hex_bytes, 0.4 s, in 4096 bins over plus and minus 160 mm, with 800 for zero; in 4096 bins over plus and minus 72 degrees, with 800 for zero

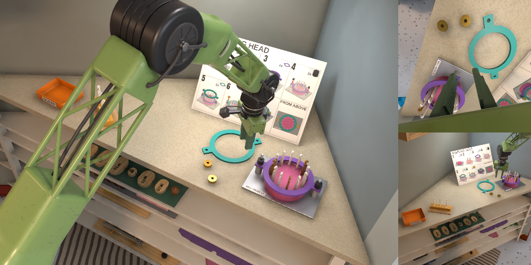R 192 892 873, 0 100 0, -27 0 96, 34. Camera 1004, 4 70 72, 100 -5 0

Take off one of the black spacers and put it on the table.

63161E804800800800AD8
